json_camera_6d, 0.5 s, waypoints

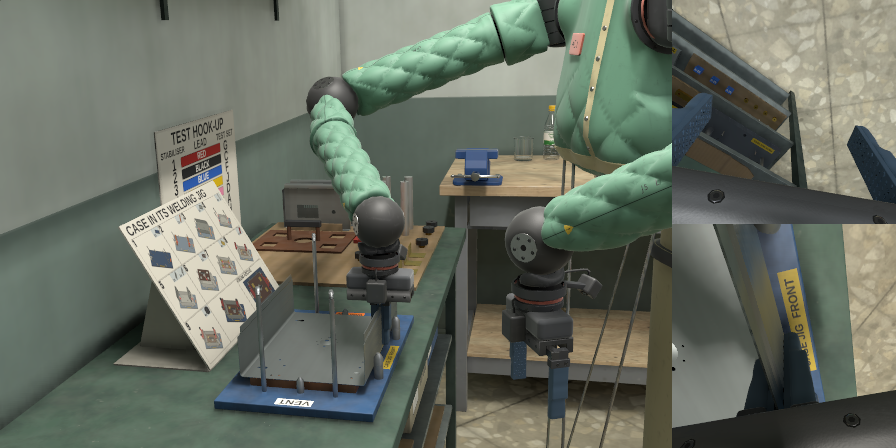R 81 198 1362, 4 97 24, 97 2 -25, 3. L 272 223 1047, 4 97 24, 18 23 -96, 110. Base. Camera 583, -4 -97 -24
{"right": {"position": [0.081, 0.198, 1.362], "rotation": [0.244, -0.243, 0.939, 0.969, 0.020, -0.246], "gripper": 0.003}, "left": {"position": [0.272, 0.223, 1.047], "rotation": [0.984, -0.083, 0.161, 0.176, 0.233, -0.956], "gripper": 0.110}, "base": [0.000, 0.000, 0.000]}

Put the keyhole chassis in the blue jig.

{"right": {"position": [0.080, 0.199, 1.363], "rotation": [0.243, -0.245, 0.939, 0.969, 0.022, -0.246], "gripper": 0.014}, "left": {"position": [0.272, 0.223, 1.047], "rotation": [0.984, -0.083, 0.161, 0.176, 0.234, -0.956], "gripper": 0.110}, "base": [0.000, 0.000, 0.000]}
